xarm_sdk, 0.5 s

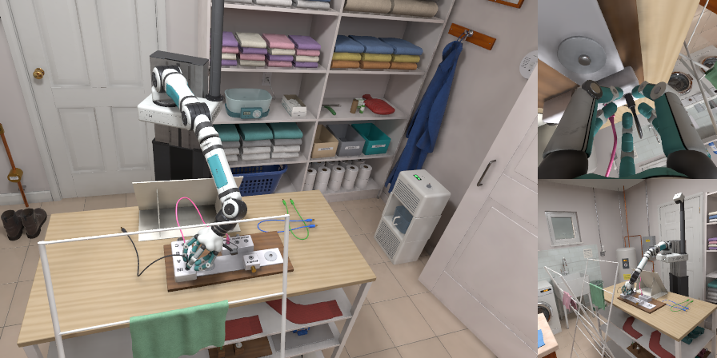R 715 334 81, 38 -47 -80, 55 -58 60, 34, tips 0 -24 145, 24 -8 147, 15 21 147, -15 21 147, -24 -8 147. Base. Camera 1565 613 1096, -82 -5 -57, -15 98 12
arm.set_servo_cartesian([715.4, 333.5, 80.8, 142.9, 2.5, 41.8])
arm.set_gripper_position(185)
arm.move_thumb(0.0, -24.0, 145.5)
arm.move_index(23.7, -7.7, 146.9)
arm.move_middle(15.2, 20.5, 146.6)
arm.move_ring(-15.4, 21.2, 146.6)
arm.move_little(-23.9, -8.0, 146.7)
base.move(0.0, 0.0, 0.0)

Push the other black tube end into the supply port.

arm.set_servo_cartesian([704.2, 340.1, 127.8, 146.8, 3.5, 42.1])
arm.set_gripper_position(251)
arm.move_thumb(0.0, -31.8, 146.9)
arm.move_index(29.7, -9.7, 146.9)
arm.move_middle(18.2, 25.5, 146.5)
arm.move_ring(-18.4, 25.2, 146.6)
arm.move_little(-29.9, -10.0, 146.7)
